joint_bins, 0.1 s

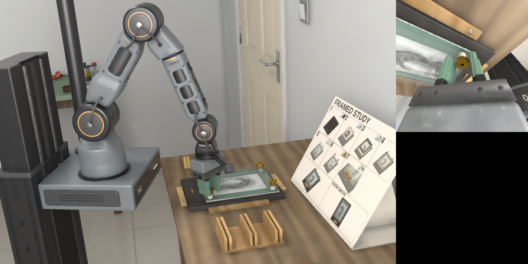R joints -4 26 135 0 19 -144, 373 20 53, 0 0 -100, -54 -84 0, 32. Torso joints 539. Base. Camera 643 -1324 711, -20 92 -33, 98 19 -8

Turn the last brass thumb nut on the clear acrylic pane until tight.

128 128 128 128 128 128 0 128 128 128 128
